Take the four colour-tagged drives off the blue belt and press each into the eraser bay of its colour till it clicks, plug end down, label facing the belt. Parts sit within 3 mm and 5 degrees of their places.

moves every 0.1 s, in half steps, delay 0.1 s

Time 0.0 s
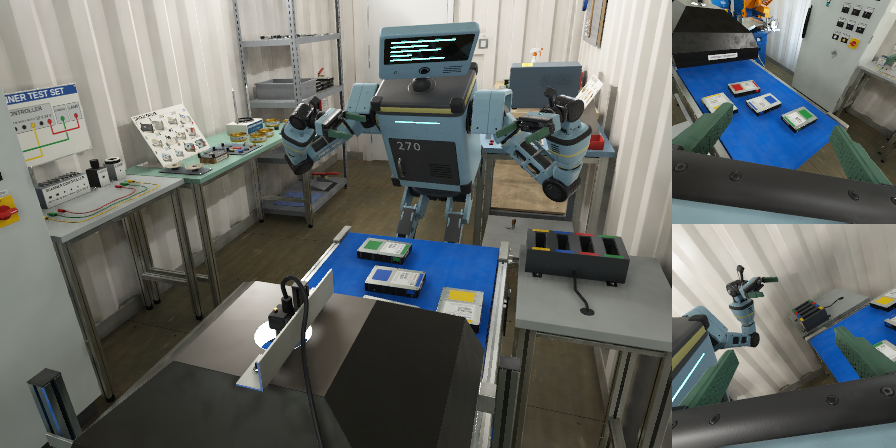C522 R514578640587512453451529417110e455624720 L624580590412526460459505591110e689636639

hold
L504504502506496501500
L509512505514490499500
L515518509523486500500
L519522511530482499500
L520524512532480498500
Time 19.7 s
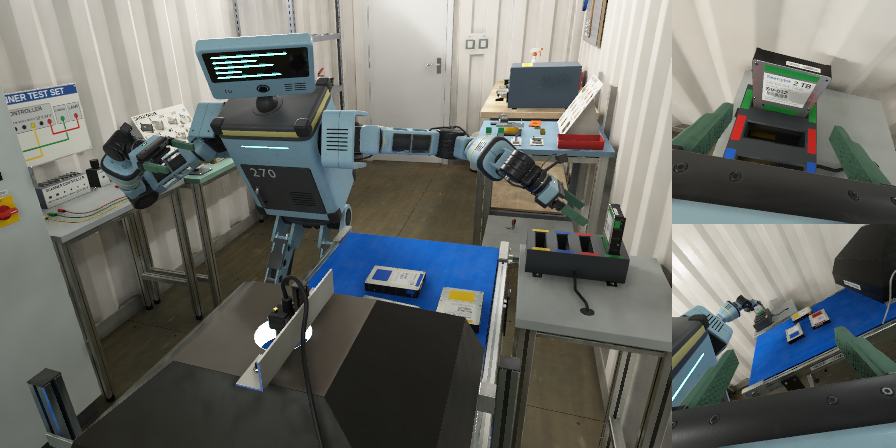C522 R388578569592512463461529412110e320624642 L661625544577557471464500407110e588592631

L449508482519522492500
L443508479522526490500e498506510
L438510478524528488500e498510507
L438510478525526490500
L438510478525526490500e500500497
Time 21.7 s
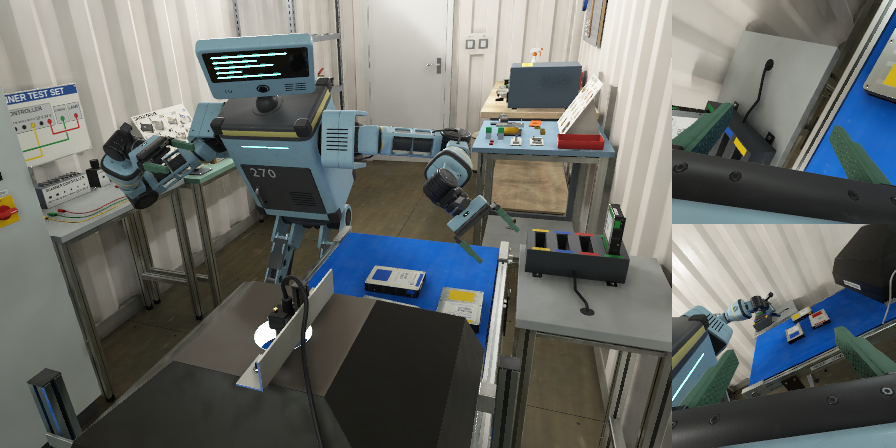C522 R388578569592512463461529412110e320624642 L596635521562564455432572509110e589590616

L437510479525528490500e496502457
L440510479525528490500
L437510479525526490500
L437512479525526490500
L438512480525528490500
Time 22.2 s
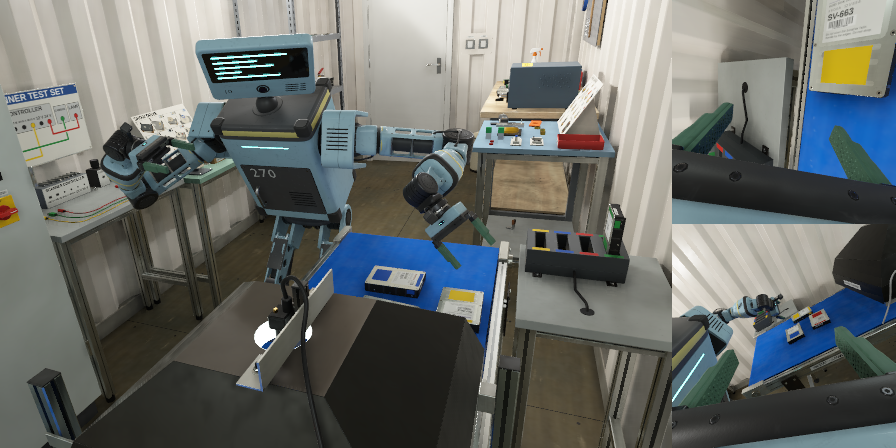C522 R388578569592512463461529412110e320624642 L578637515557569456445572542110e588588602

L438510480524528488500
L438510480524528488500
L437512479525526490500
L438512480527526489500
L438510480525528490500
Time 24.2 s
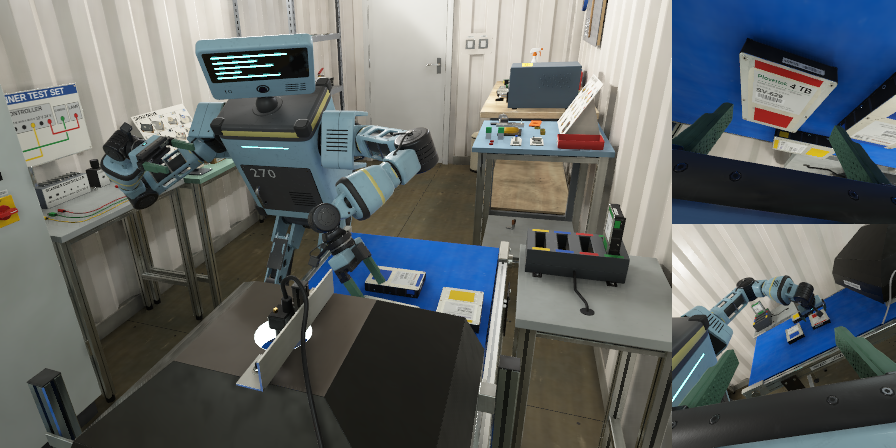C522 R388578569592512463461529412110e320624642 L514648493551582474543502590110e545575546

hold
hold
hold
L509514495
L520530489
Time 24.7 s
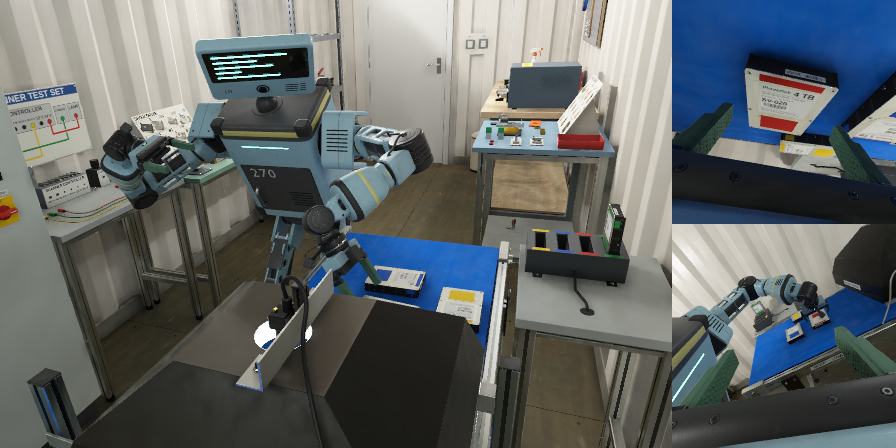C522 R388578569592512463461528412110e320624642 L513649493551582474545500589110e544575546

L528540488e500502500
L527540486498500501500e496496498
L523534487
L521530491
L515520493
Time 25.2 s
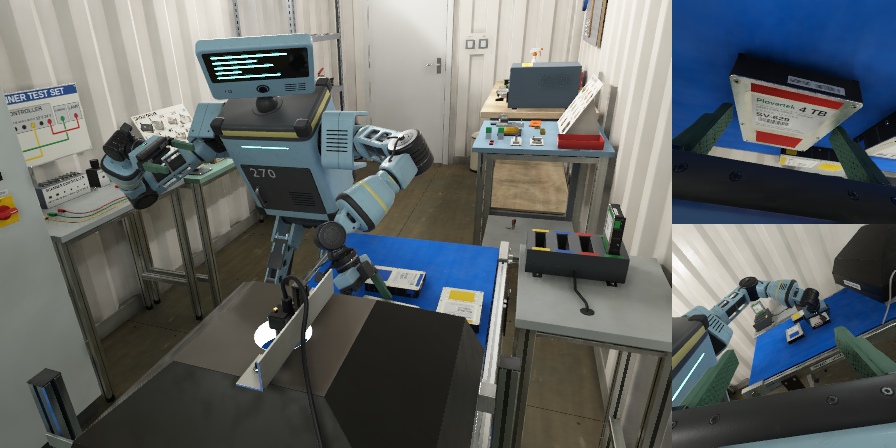C522 R388578569592512463461529412110e320624642 L520658489551582474545500589110e544577546

L512514496
L506506498
hold
hold
L499500498498500501460
L500502500498500501460
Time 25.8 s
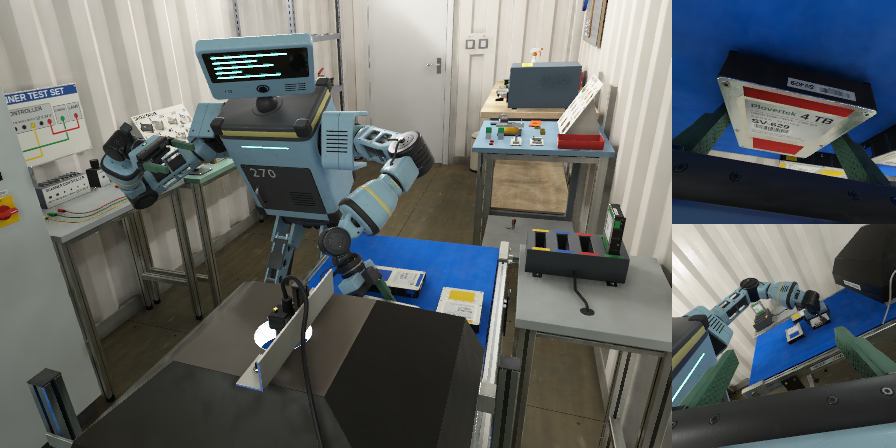C522 R388578569592512463461529412110e320624642 L521660489551582474545500589110e544577546

L500502500500500500460
L500502500500500500490
L500502500500500500490
L500502500500500500490
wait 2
L500472500
L504442502497498500500
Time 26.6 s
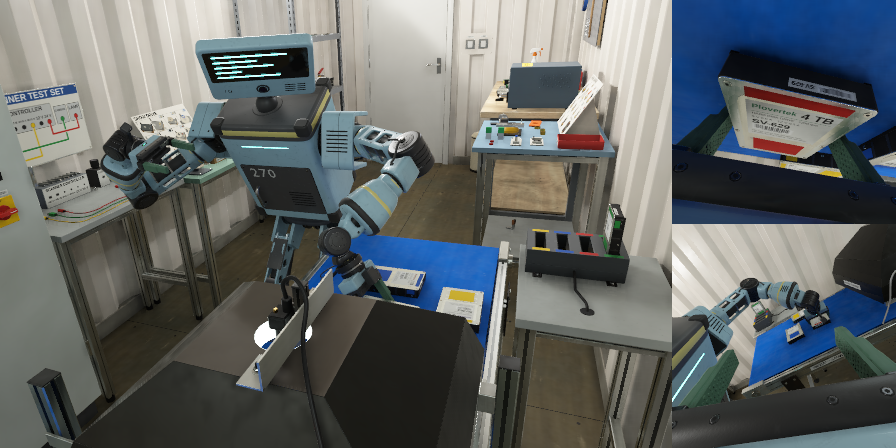C522 R388578569592512463461529412110e320624642 L521660489551582474545501589101e545577546

L518426503490488503500
L534434511482478507500e548484531
L543450512476474509500
L546466512476472509500
L546474512476472509500
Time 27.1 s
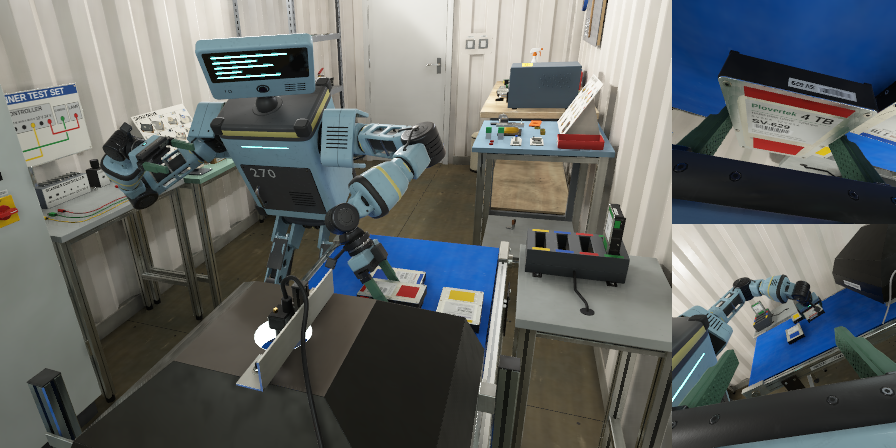C522 R388578569592512463461529412110e320624642 L529645491550581471530516594101e557573554

L547476514476472509500
L547478514475472510500
L545480515475472510500
L545482515478472510500
L545482515478472510500
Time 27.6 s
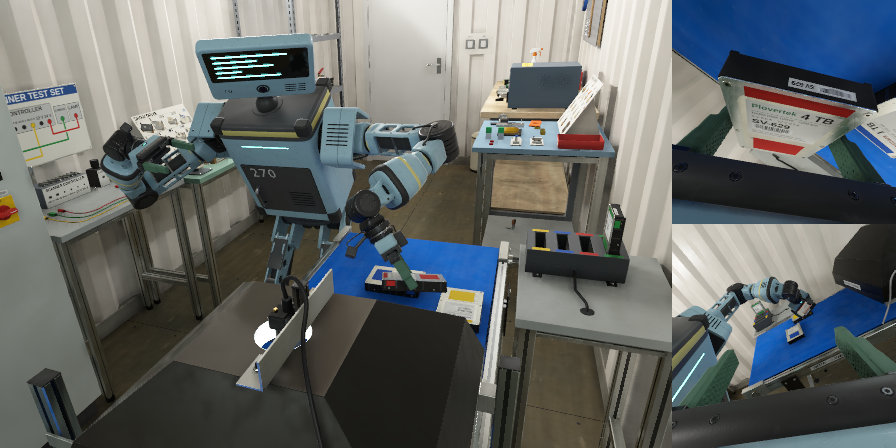C522 R388578569592512463461529412110e320624642 L542640495551579466502538592101e568575565

L547482514476472509500
L545482515476472509500
L545482515476472509500
L545482515476472509500
L547484514476474509500
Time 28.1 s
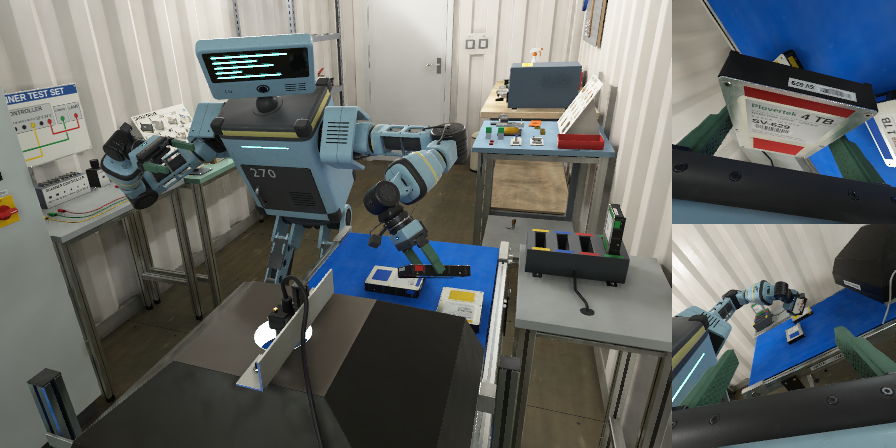C522 R388578569592512463461529412110e320624642 L554637499553576463474556579101e577579576

L547482514476472509500
L545484515476472509500
L544482513476472509500
L545482515475472510500
L545482515475472510500
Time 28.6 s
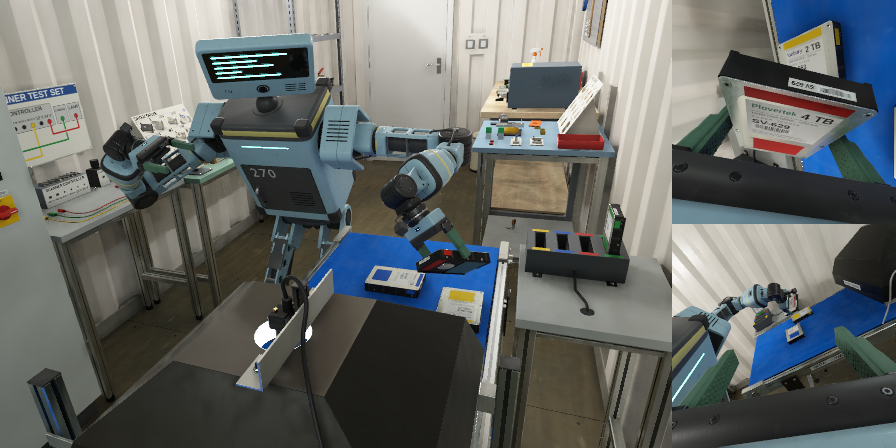C522 R388578569592512463461529412110e320624642 L567633502556573461450567555101e583585587

L547484517476472509500
L548484515476474509500e513512536
L545482515476474509500e510514535
L547482517476472509500
L545480515475472510500
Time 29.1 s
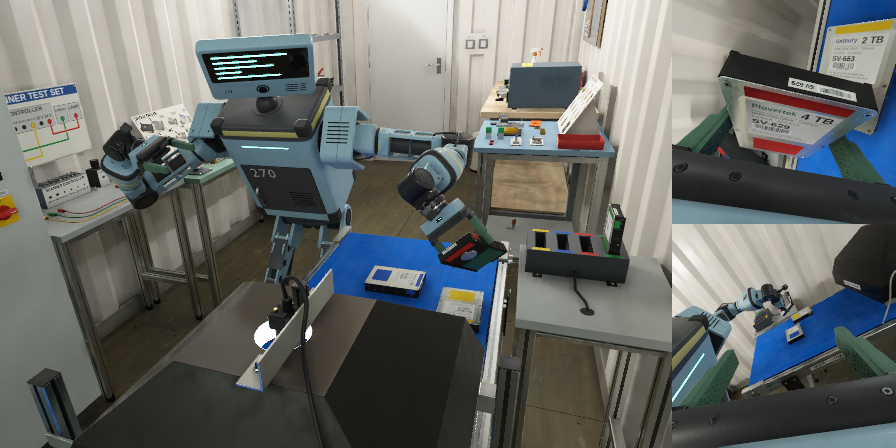C522 R388578569592512463461529412110e320624642 L580629506559570459433570524101e586590597

L547484517478472510500
L545484515476472509500
L545482515476472509500
L547482517476472509500
L547482517476472509500
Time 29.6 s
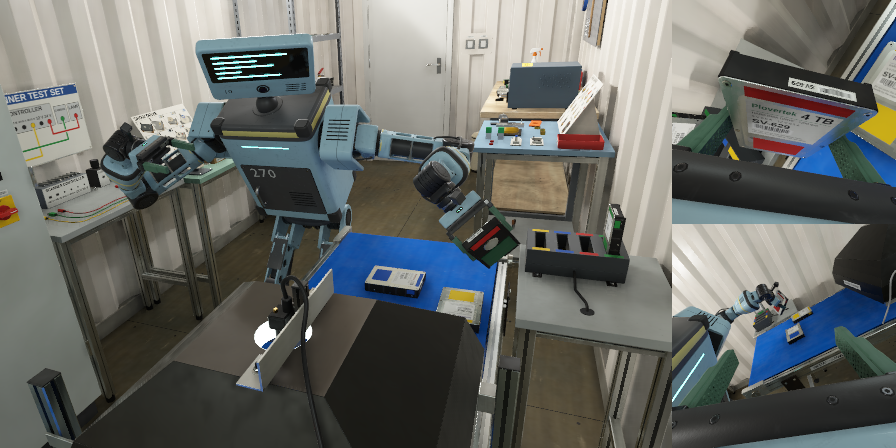C522 R388578569592512463461529412110e320624642 L593626511563567461425565490101e587596604

L547484517476472509500
L545482515476474509500
L547482517475472510500
L545482518475472510500
L545482518476472509500
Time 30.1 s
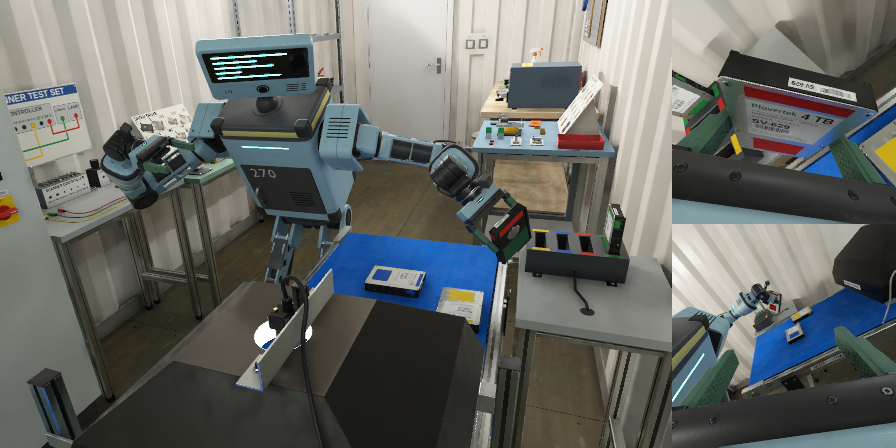C522 R388578569592512463461529412110e320624642 L606622515567565463426551456101e587601610

L547484517476472509500
L545482515475472507500e499508511
L545484518476472509500
L545482518476474509500
L547482517476472509500
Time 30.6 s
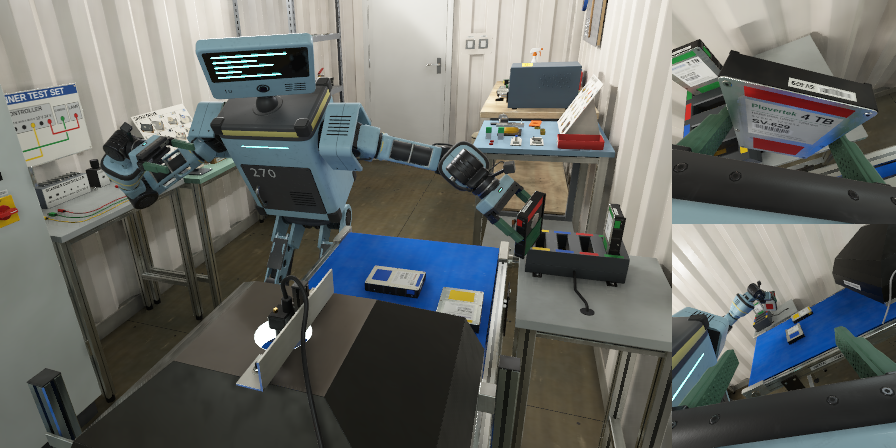C522 R388578569592512463461529412110e320624642 L618619519570563467437532429101e586604612

L545482515476472509500
L544484516476472509500
L542484517476474509500
L541484516478476507500
L534486514482480507500
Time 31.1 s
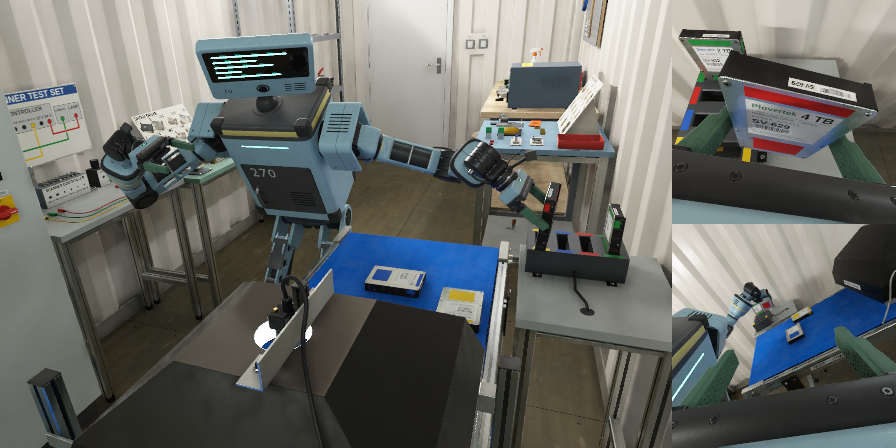C522 R388578569592512463461529412110e320624642 L631615524572563471456509411101e585607612

L526488510485484504500
L512490506491490502500
hold
hold
hold
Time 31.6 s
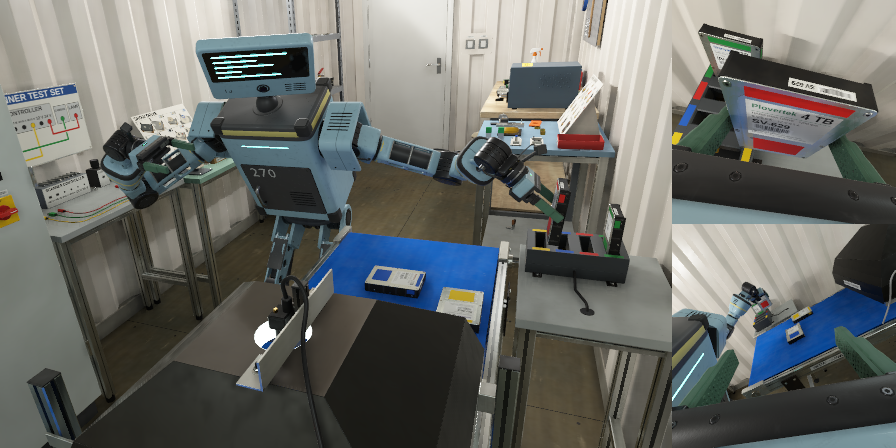C522 R388578569592512463461529412110e320624642 L635614525573563473465500406101e585608611

hold
L524498514500502497500
L551498528499502496500
L571498543498500494500
L579498547497500493500
L583504549497500493500
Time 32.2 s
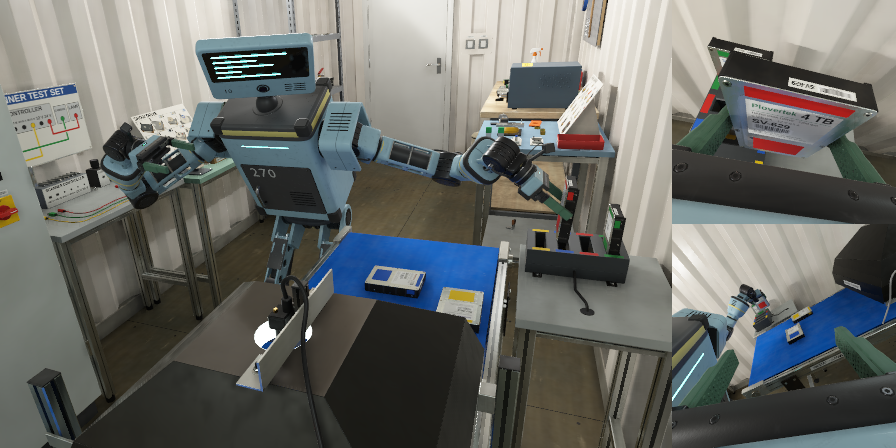C522 R388578569592512463461529412110e320624642 L647614532574561472464500407101e585610616

L584510548498500494500e504492530
L571526541498500494500e505488532
L551536531498500494500e500500526
L527542517e497508515
L508538507
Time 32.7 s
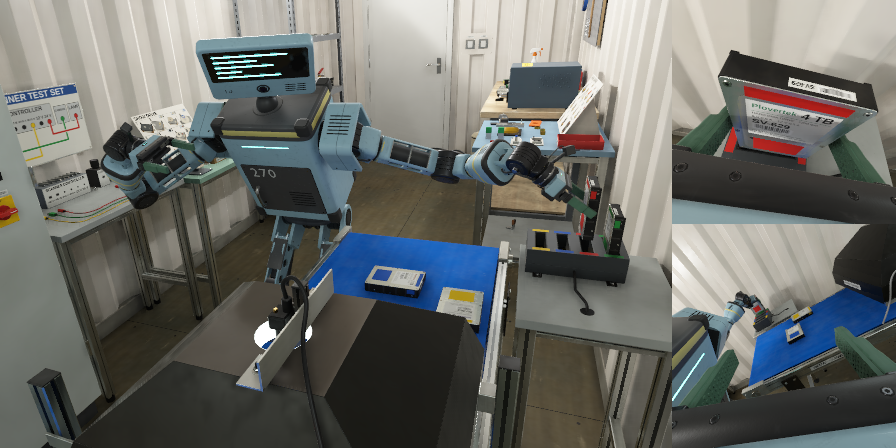C522 R388578569592512463461529412110e320624642 L665622542577557471465500407101e585610622

L498528501
L497520500
L497514500
L498516501
L498520501
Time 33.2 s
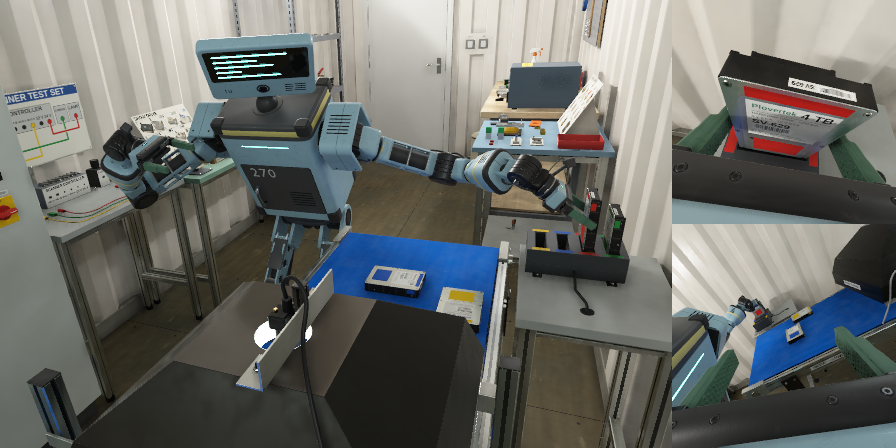C522 R388578569592513463461529412110e320624642 L666629542577557471464500407101e584612623

L498526501
L497526500
L498524501
L498522501
L498518501
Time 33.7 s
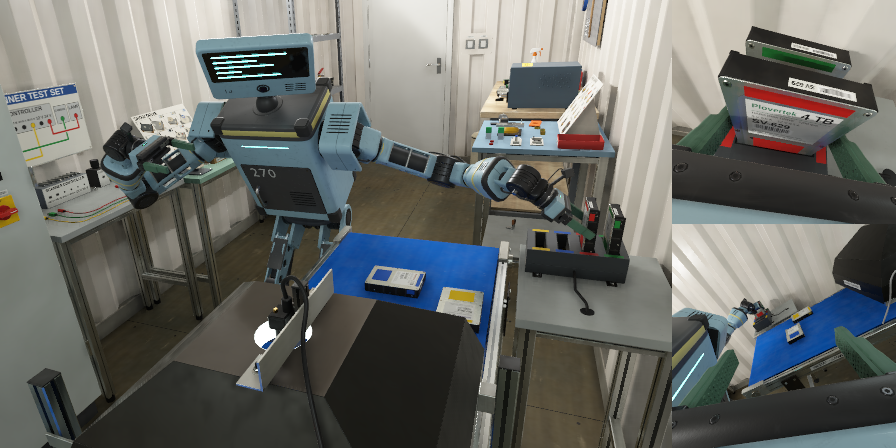C522 R388578569592513463461529412110e320624642 L666636542577557471465500407101e583615624

L498516501
L498516501
L498520501
L500526503
L501528502
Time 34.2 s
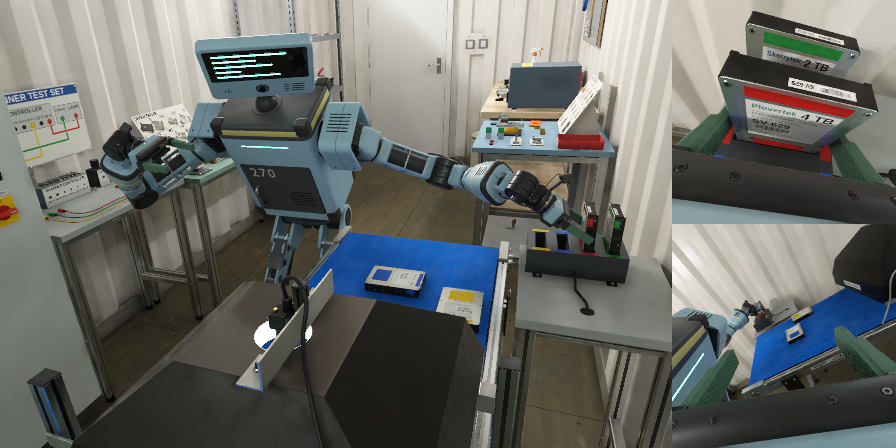C522 R388578569592512463461528412110e320624642 L666638542578555471465500406101e582616624

hold
L500516503
L498506501
L498500501
L497494502
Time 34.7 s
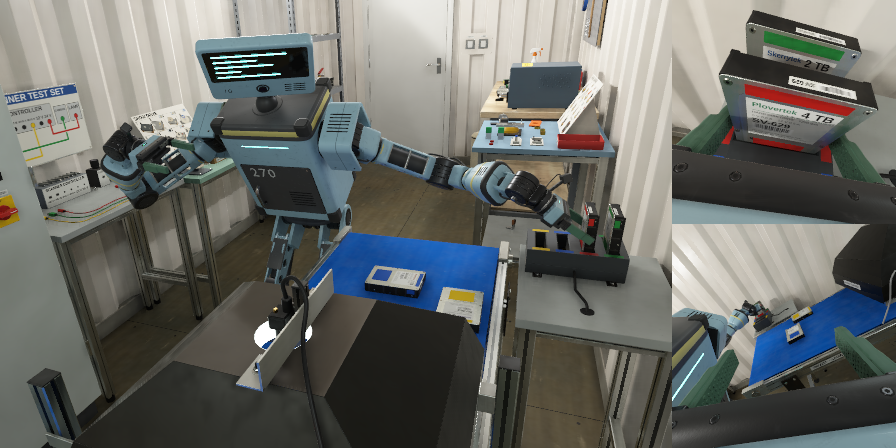C522 R388578569592513463461529412110e320624642 L666639542578556471465500406101e582616624

L496492501
hold
hold
L497496500501502502510
hold
hold
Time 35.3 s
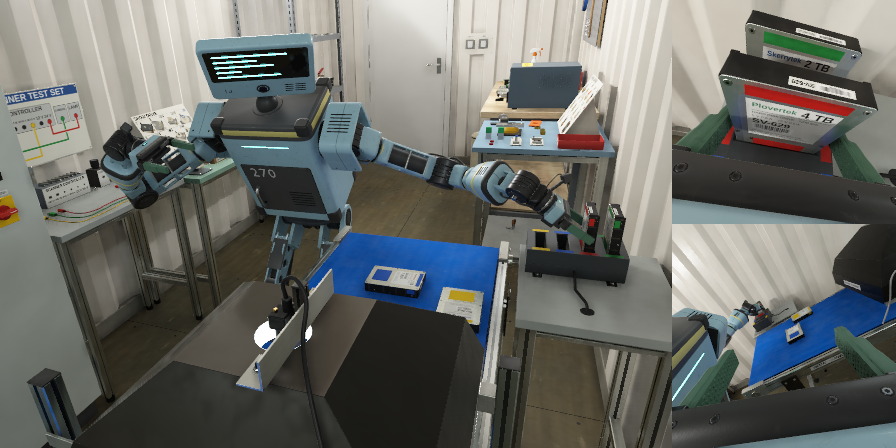C522 R388578569592512463461528412110e320624642 L666638542577556470464499407110e583615624

L495502504
L483490508
L466474515
L445460521
L432454527
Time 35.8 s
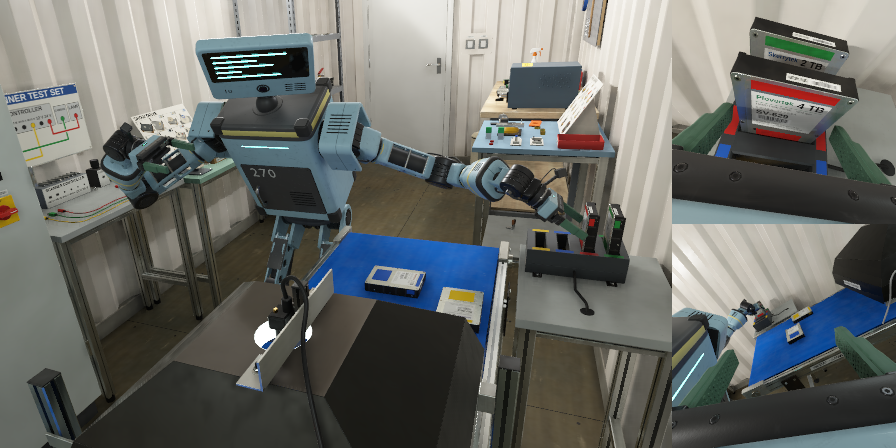C522 R388578569592512463461529412110e320624642 L659633545577557470464500407110e582616629

L433458525
L445468521
L469482512
L489496506
hold
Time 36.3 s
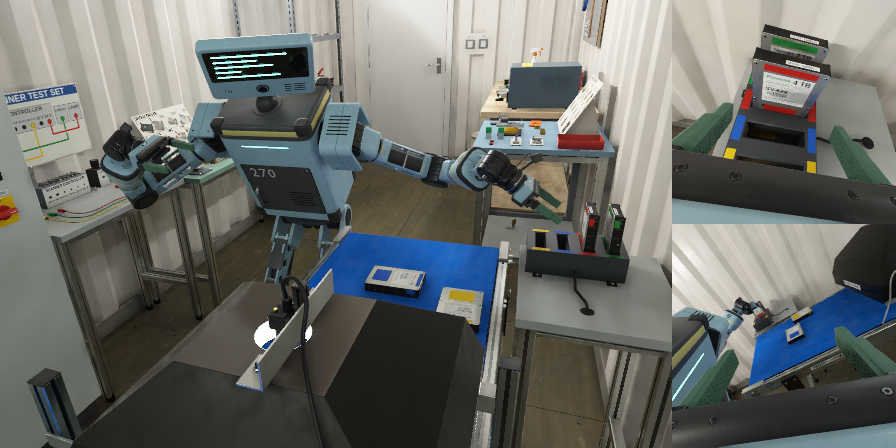C522 R388578569592512463461529412110e320624642 L647625550577557470464500407110e580618635

hold
L477506493503500510500
L452514488509500521500
L432520483512500528500
L421524481513500533500
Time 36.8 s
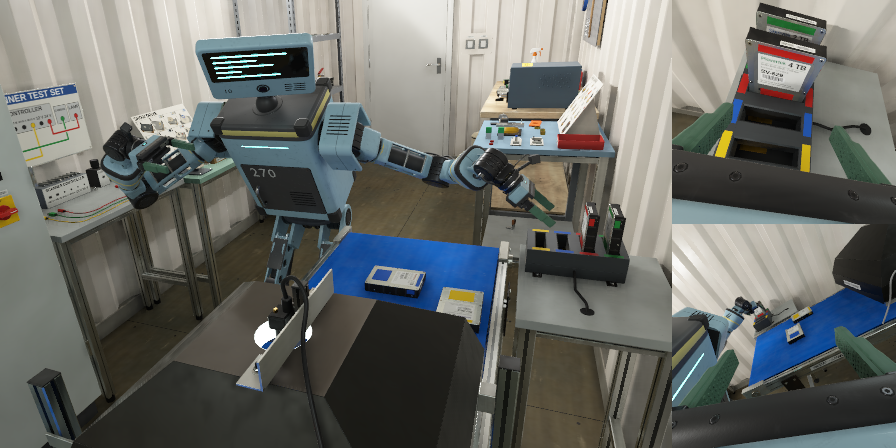C522 R388578569592512463461529412110e320624642 L638628547569568474464500407110e581617632

L415524481513500536500
L414524479513498536500e511484463
L414524479514500537500e517468466
L414524479514500537500e517466466
L413524480514500537500e515464468
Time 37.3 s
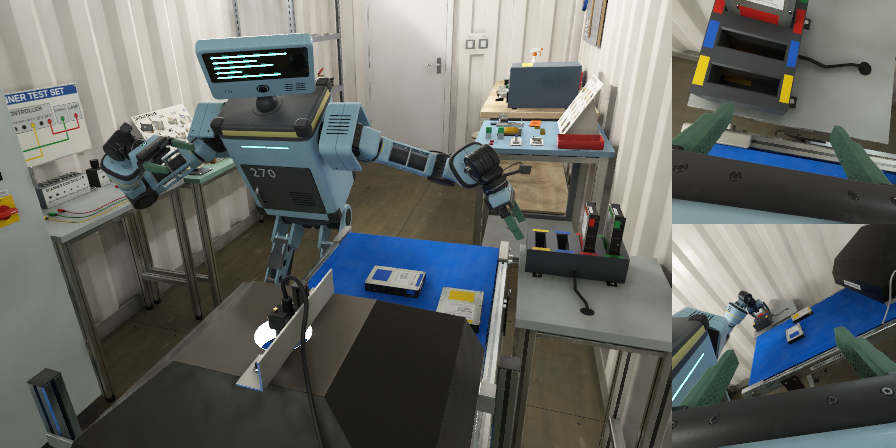C522 R388578569592512463461529412110e320624642 L615634542543589483464500407110e584611623

L413522480514500537500e512466464
L411520482514500537500e511464466
L411522482514500537500e508468463
L413520480514500537500e507468464
L411520479513500536500e504472461
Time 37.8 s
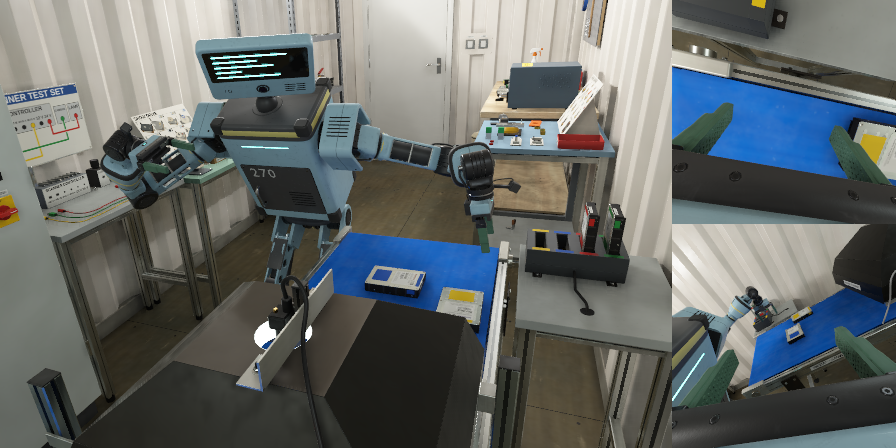C522 R388578569592512463461529412110e320624642 L591640537511599496464500407110e587602614

L413518480513500536500e500480459
L413518480514500537500
L413516480514498537500
L413516480513498536500
L413514480513500536500
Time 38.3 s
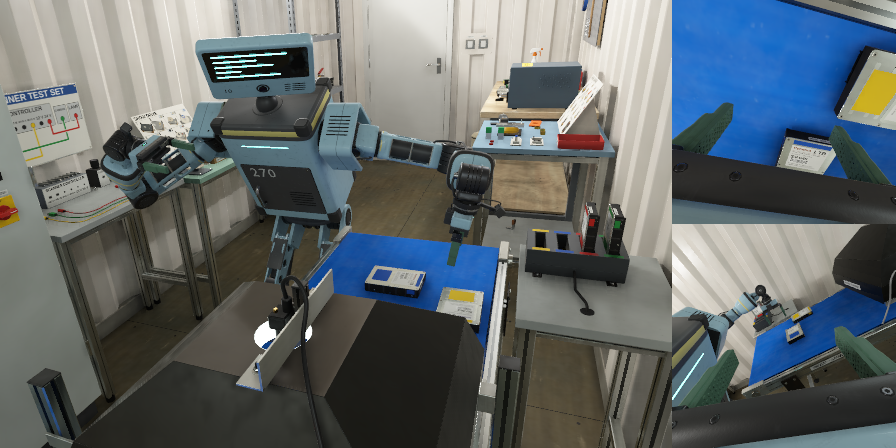C522 R388578569592512463461529412110e320624642 L567645531478597509465501406110e586598603

L413514480513500536500
L415512481513500536500
L421512481512500534500
L435510483508498529500
L452506488506498521500
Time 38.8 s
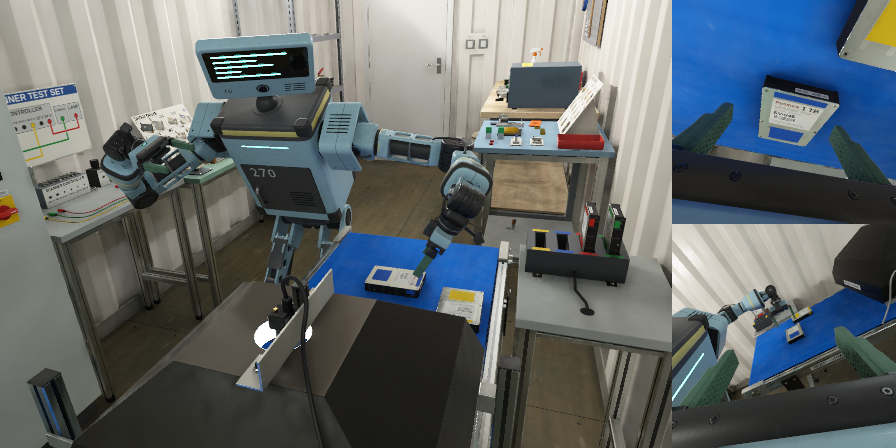C522 R388578569592512463461529412110e320624642 L546648526450585520465501407110e584591591

L474504493503500510500
hold
L500500500498500501500
hold
L498502501
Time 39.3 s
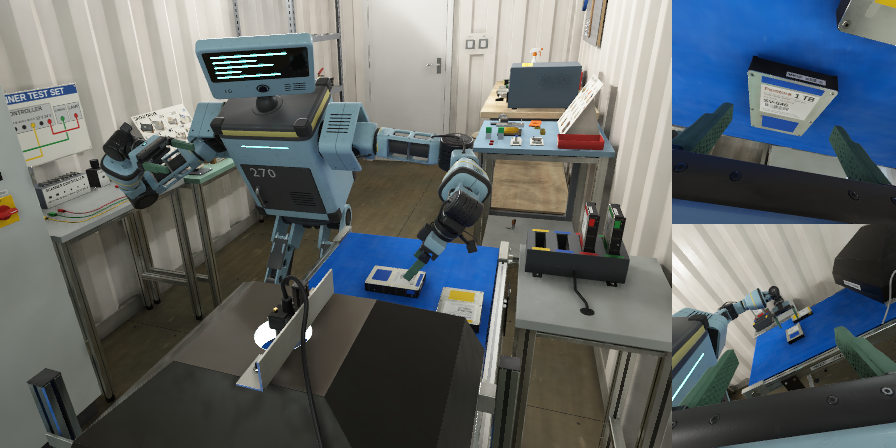C522 R388578569592512463461528412110e320624642 L543648525446582520465500406110e583589589

L488516504
L478530507
L470536511498500501500
L469540512
L472538510
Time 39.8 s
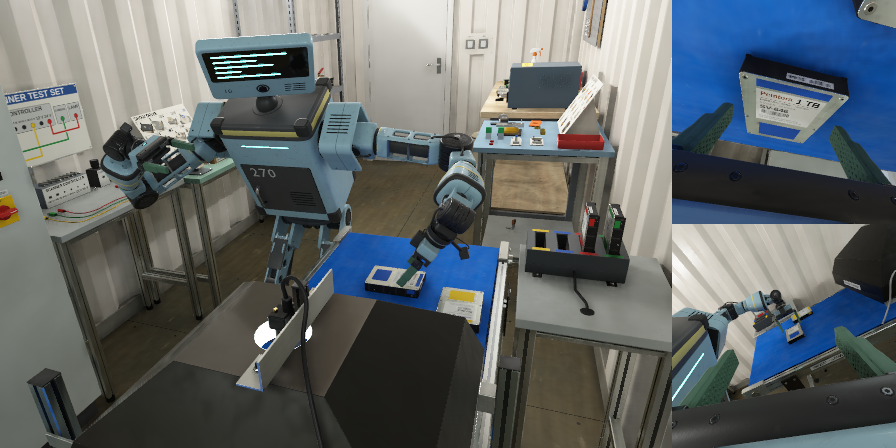C522 R388578569592512463461529412110e320624642 L537656527446582520465499407110e583589589

L475530507498498501500
L482522507
L489516506
L494508502
hold
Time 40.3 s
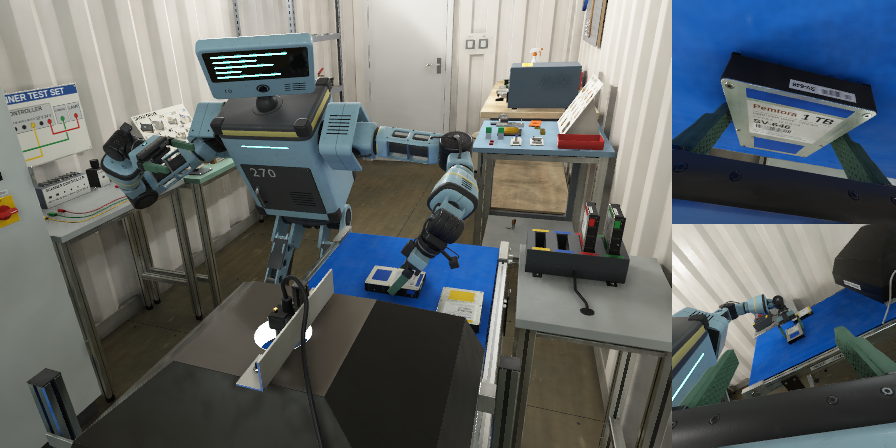C522 R388578569592512463461529412110e320624642 L533661529445582519465499406110e583588587

hold
L500498500500500500460
L500500500500500500460
L500500500500500500460
L500502500500500500490
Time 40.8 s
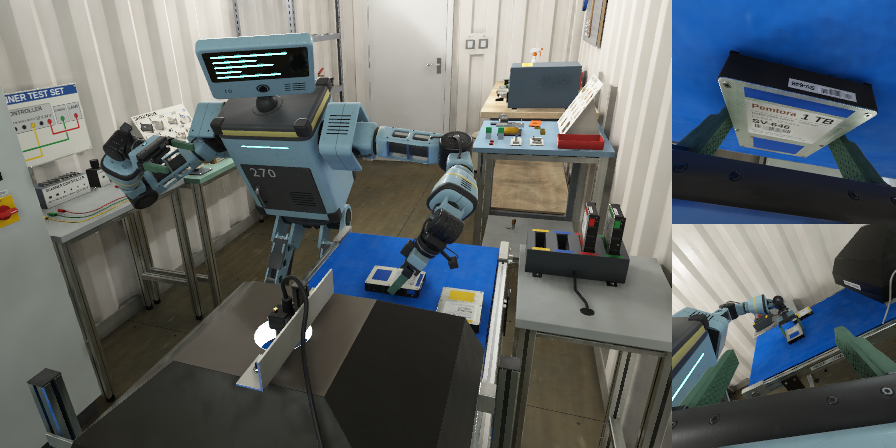C522 R388578569592512463461529412110e320624642 L532661529445582519465499406101e583588587

L500502500500500500490
L500502500500500500490
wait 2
L500470500
L504440499499500498500
L526422497494502487500
L554422500490502475500
L572436501488500469500
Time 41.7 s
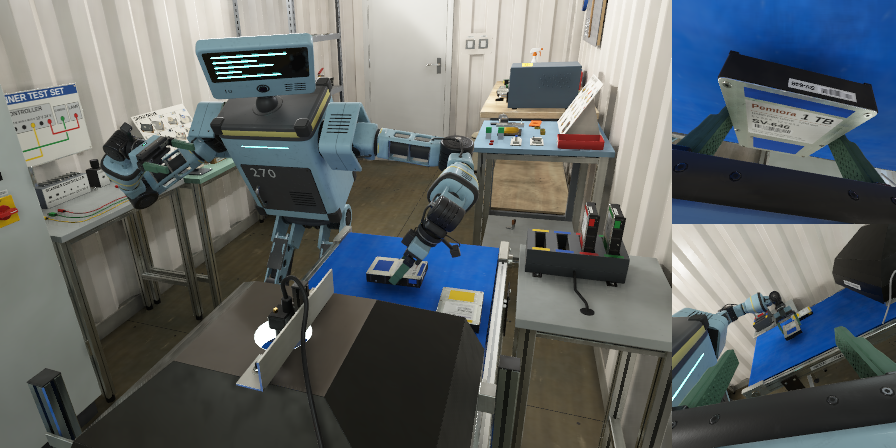C522 R388578569592512463461529412110e320624642 L537649529452586517465499406101e585594594

L580454500488500466500
L580466500488500463500
L578468499487500464500
L578468499486500463500
L581470499486500463500
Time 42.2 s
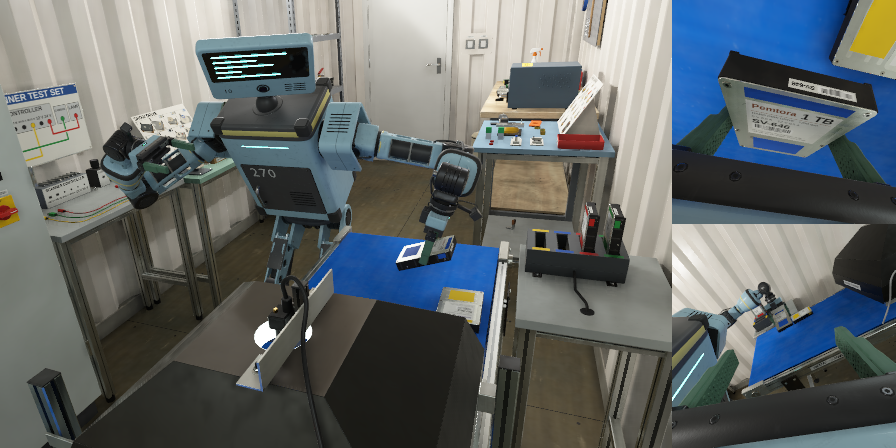C522 R388578569592512463461529412110e320624642 L558639529482598506465499406101e586598600

L580470500488502463500
L581468502488500463500
L581466499486500463500
L581466499486502463500e505498522
L580466500486502463500
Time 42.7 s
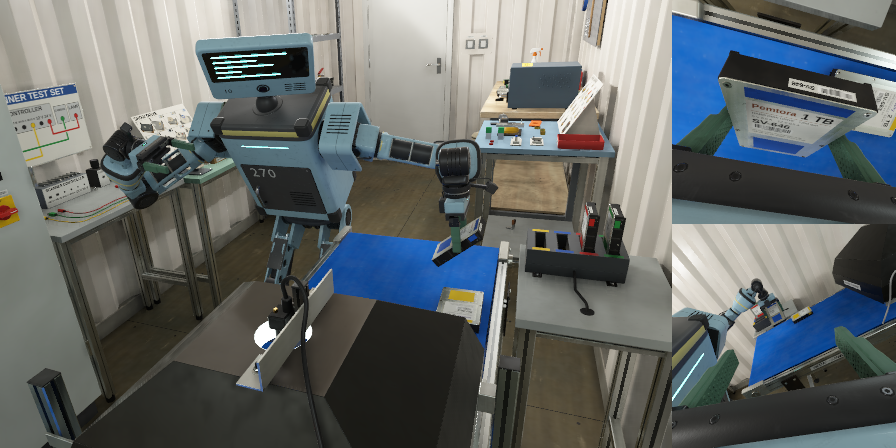C522 R388578569592512463461529412110e320624642 L579632529516599494465500406101e587599606

L580464500486500463500
L580464500486500463500
L580462500486500463500
L578462502486500463500
L577462500486502463500
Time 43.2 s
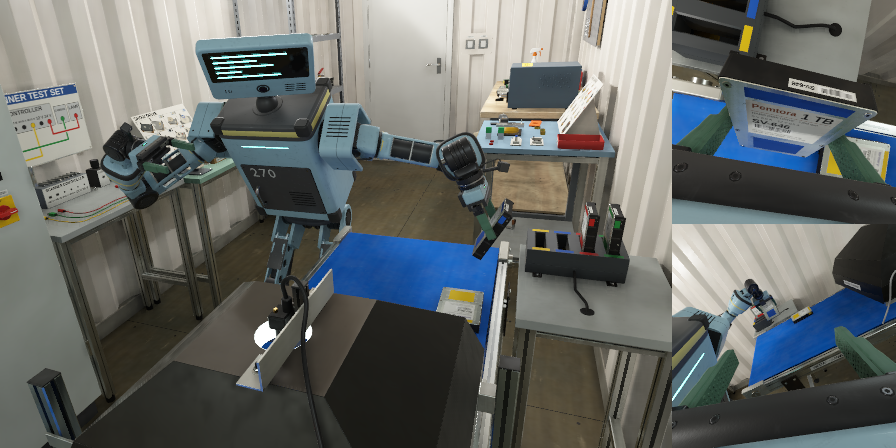C522 R388578569592512463461529412110e320624642 L601624530547586482465500406101e587600613

L575462501486502463500
L570462501487500464500
L558466499489500470500e502496522
L543474499491500476500e502494519
L524484501
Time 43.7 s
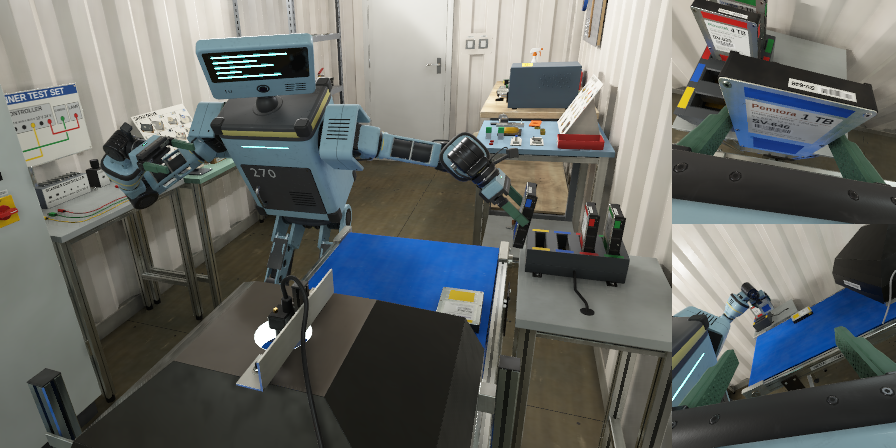C522 R388578569592512463461529412110e320624642 L619616530570566474465500406101e588600619

hold
L499494498499502498500
hold
hold
L524496514498500497500
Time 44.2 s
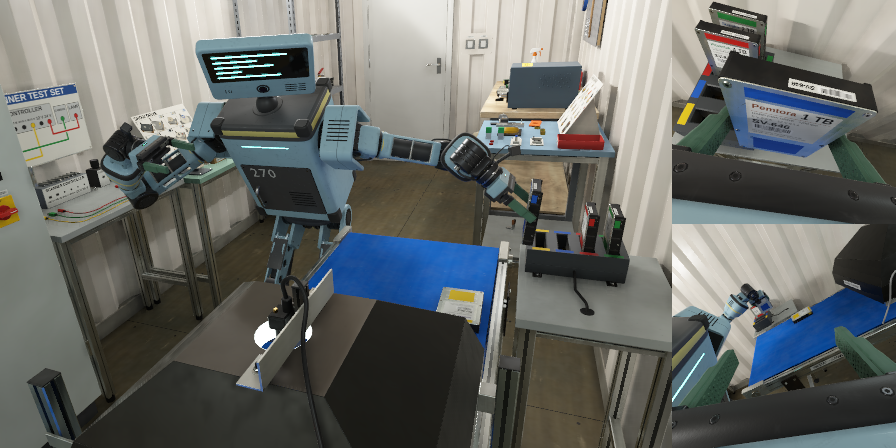C522 R388578569592512463461529412110e320624642 L621615530572563473464500407101e588601619

L551496528
L573496544498500494500
L582494547498500494500
L587498551498500494500
L584506551498500494500
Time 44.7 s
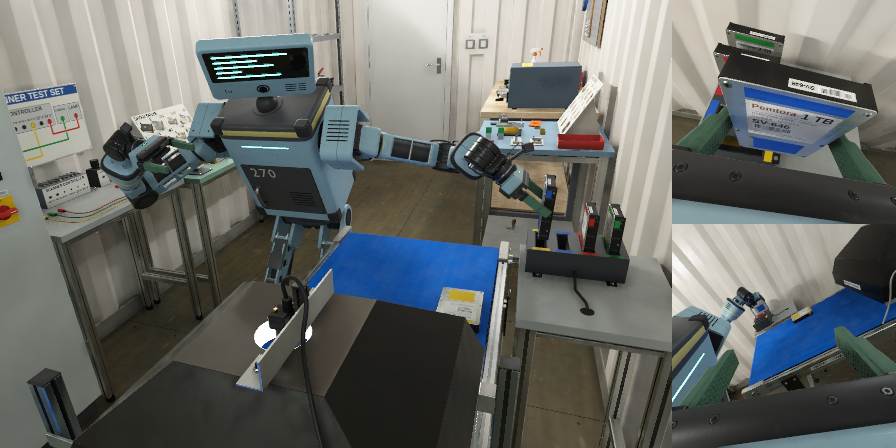C522 R388578569592512463461529412110e320624642 L638615539574561471464500407101e586604629

L572524545498498494500e492510535
L555536533496500495500e493508529
L529542517
L508538507
L497528500
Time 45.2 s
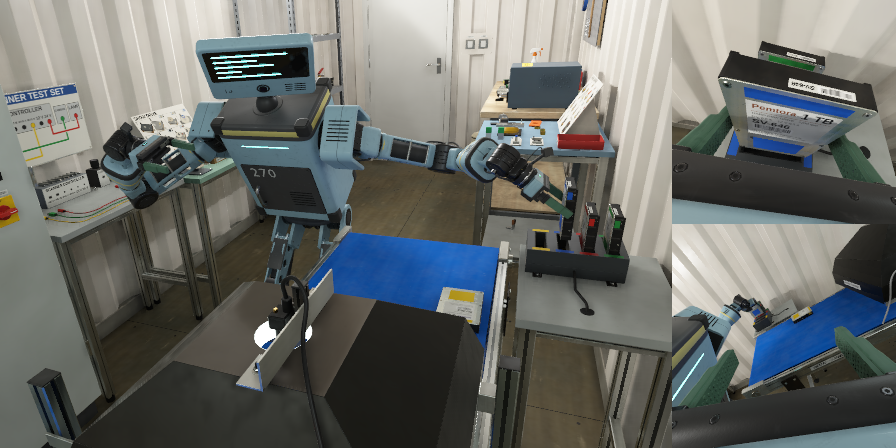C522 R388578569592513463461528412110e320624642 L653624548576558470464499407101e584607635

L497520500
L497516500
L498516501
L498520501
L498524501
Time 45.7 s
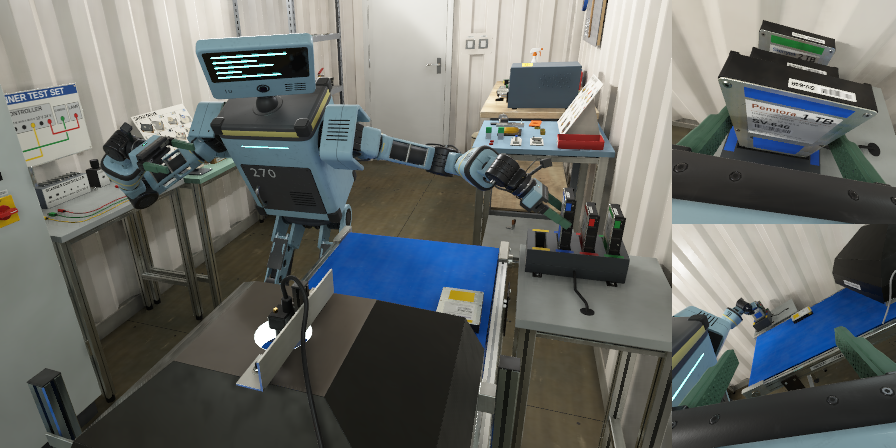C522 R388578569592513463461529412110e320624642 L653630548576558470464499407101e583609636

L498526501
L500524500
L498522501
L498520501
L498518501
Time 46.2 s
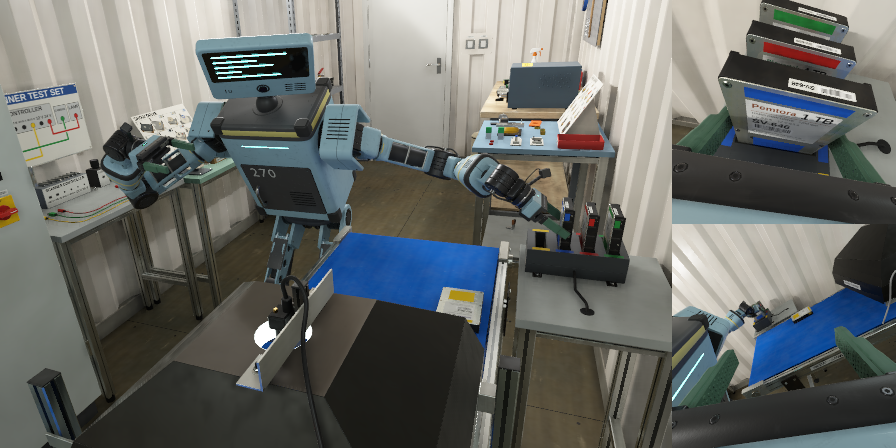C522 R388578569592513463461529412110e320624642 L652637548576558470464499407101e582612636

L498514501
L500520503
L501526502
L501528502
hold
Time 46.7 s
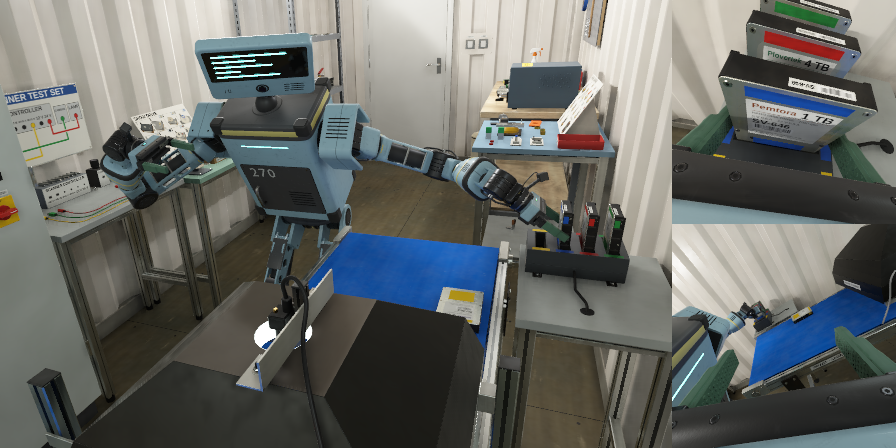C522 R388578569592512463461528412110e320624642 L652638548577556470464499407101e582613636

L501518502
L500508503
L500500503
L500494503
L498492501
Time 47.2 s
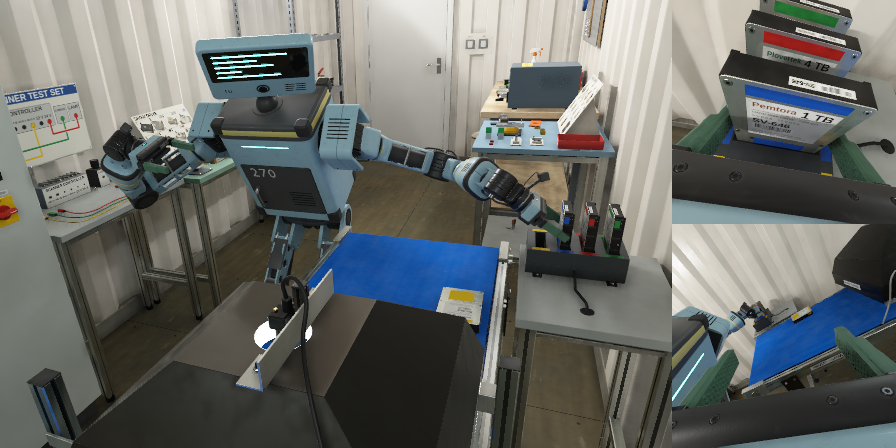C522 R388578569592513463461529412110e320624642 L652638548577557470464499407101e582612636

hold
hold
L498496501501500502510
L500498503
hold
L497500502
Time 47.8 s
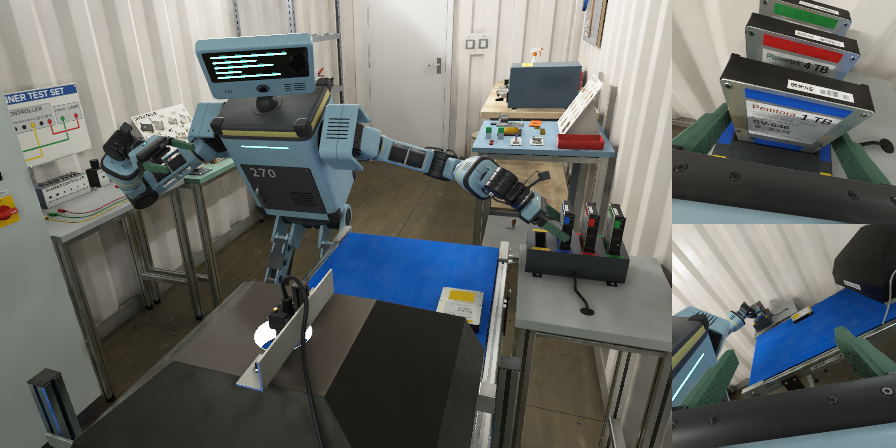C522 R388578569592512463461528412110e320624642 L652638548576557471464500407110e582612636

L482486507e500494513
L464472513e498494522
L445460521e494496531
L433454525e492496535
L436458526e492496532
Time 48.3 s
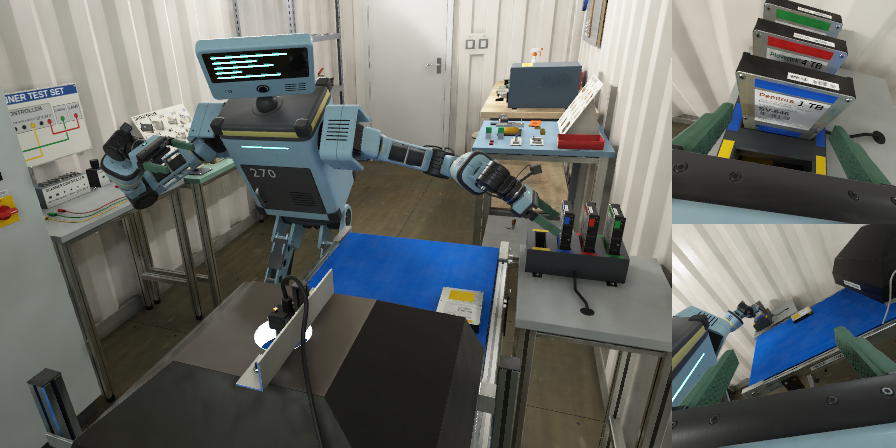C522 R388578569592512463461528412110e320624642 L643631551576558471464500407110e581611642

L445468521e493498526
L466482512
L488494504
hold
hold
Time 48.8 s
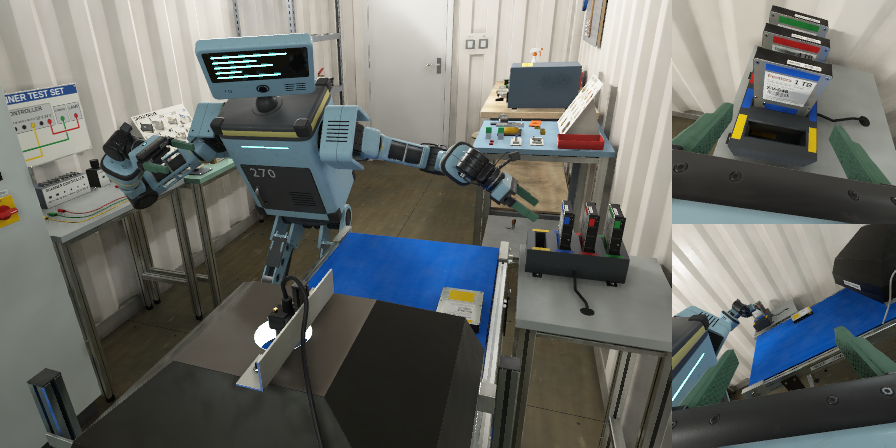C522 R388578569592512463461529412110e320624642 L634625555576558471464500407110e580611645

hold
hold
B505496500
B515489500
B526481500
B535474501
